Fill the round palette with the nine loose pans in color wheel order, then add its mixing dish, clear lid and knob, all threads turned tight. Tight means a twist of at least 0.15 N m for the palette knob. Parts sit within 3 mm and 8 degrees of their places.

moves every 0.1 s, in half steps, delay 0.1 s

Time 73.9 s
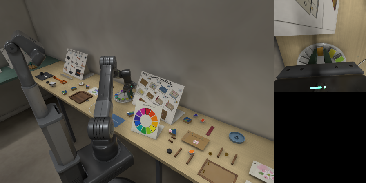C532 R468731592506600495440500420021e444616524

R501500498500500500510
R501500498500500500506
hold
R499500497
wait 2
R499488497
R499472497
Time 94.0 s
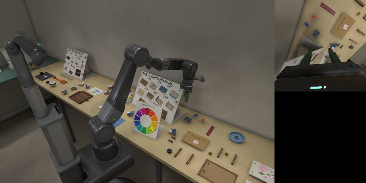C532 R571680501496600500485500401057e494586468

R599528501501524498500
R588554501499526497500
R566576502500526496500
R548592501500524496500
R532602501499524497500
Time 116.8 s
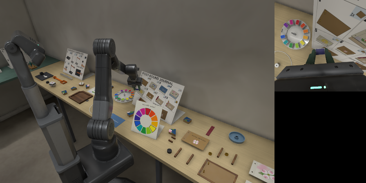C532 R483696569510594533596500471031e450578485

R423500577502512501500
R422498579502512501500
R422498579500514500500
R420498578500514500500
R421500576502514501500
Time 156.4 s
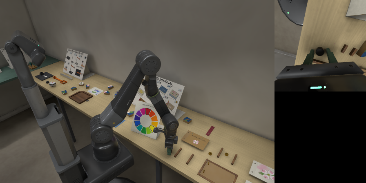C532 R533735440500600500526500596043e506588449

R498498499
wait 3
R498498499500500500460
R498500499500500500460
R497500501500500500460
hold
hold
R498498499500500500472
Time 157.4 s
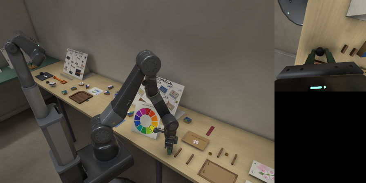C532 R533735440500600500526500596028e506588449

hold
hold
R497486501
R497464501500498500500
R483444509500494500500
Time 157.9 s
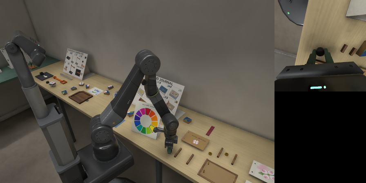C532 R533733440500600500526500597028e505587449

R457430521500486500500
R430438535500482500500
R412460545500482500500
R404482552500480500500
R401494552500480500500
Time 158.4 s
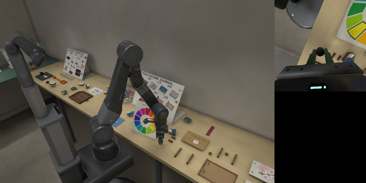C532 R518719448500600500513500599028e485575450

R401500552502480501500
R401500552502482501500
R400500554502482501500
R400500554502480501500
R402500558501480503500
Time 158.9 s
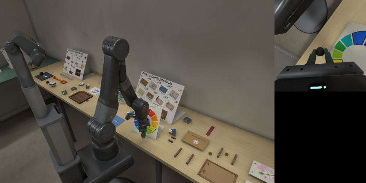C532 R491719462501600500495500600028e469571459

R406500563501480503500
R410500567502480501500
R413500571502482501500
R417500576501482503500
R422502584501480503500
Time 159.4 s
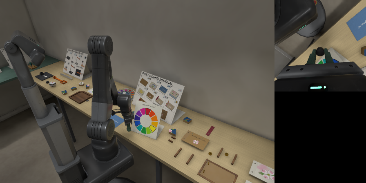C532 R467718479501600500477501597028e450570469

R430502589501480503500
R435500592502482501500
R444500597502482501500
R452500604501480503500
R459500606501480503500
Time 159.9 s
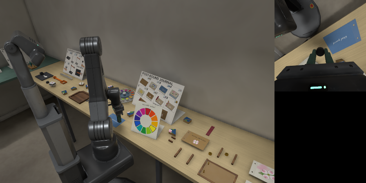C532 R450719503501600500460500592028e436572475

R468500607502480501500
R477500608500482500500
R483500609500482500500
R492500610502480501500
R500498609502480501500
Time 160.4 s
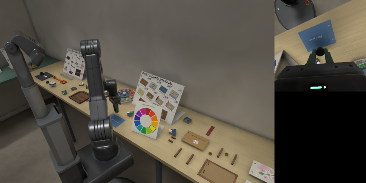C532 R443719532500600499444501583028e432579487

R506498611502482501500
R509498608503482499500
R515500607501480498500
R519498607500480500500
R521498608502482501500
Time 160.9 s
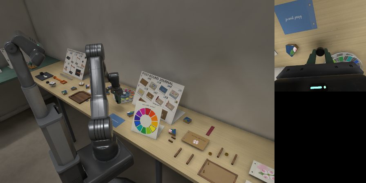C532 R445719562500600499430501571028e433589501

R521498608502482501500
R521500608503480499500
R519500607503480499500
R518498597500482500500
R517498585500486500500
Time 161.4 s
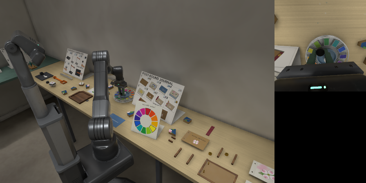C532 R450719591500600500418500558028e436604516

R513498564502488501500
R507498542503492499500
R504496521503496499500
R500498507
hold
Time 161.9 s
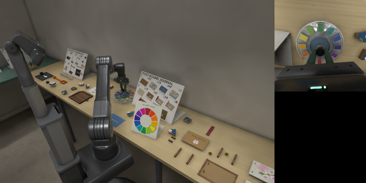C532 R453719604500600500414500551028e437616524

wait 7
R500496496
hold
hold
hold
hold
R501500498
R502504497
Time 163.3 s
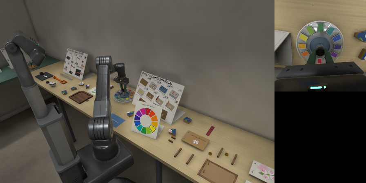C532 R453719604500600500414500551028e437616523

R502506497
R499508497
R499510497
R499510497
R499510497
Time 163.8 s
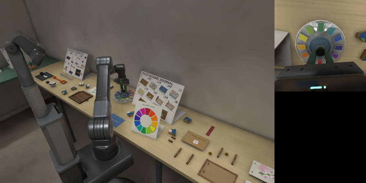C532 R453721604500600500414500551028e438617524

R499506497
hold
hold
R501500498500546500500
R501500498500592500500
